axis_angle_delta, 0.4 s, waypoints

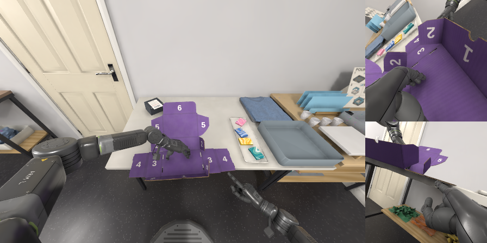R 312 -265 692, 37 60 -71, 74 28 62, 0, tips 32 78 95, 27 145 96, 5 40 64, -10 38 59, -22 37 54. L 451 27 796, 1 -2 -100, -11 99 -2, 96, tips 16 9 123, 21 -106 124, 3 -107 125, -13 -107 122, -28 -105 102. Base. Head 0 41. Camera 86 -1 1409, 73 0 -68, 0 -100 0

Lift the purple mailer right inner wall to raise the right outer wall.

right position: 2.5 1.1 3.9; rotation: -0.54 0.06 0.84 3.0; gripper: 0.0; thumb: 0.0 0.0 0.0; index: 0.0 0.2 -0.2; middle: 0.0 0.0 0.0; ring: 0.0 -0.1 0.1; little: 0.0 0.0 0.0
left position: -0.2 0.2 -0.7; rotation: 0.87 0.49 -0.10 1.6; thumb: 0.1 0.0 0.0; index: 0.0 0.0 0.0; middle: 0.0 0.1 0.1; ring: 0.0 0.0 0.0; little: 0.0 0.0 0.0
base: 0.0 0.0 0.0
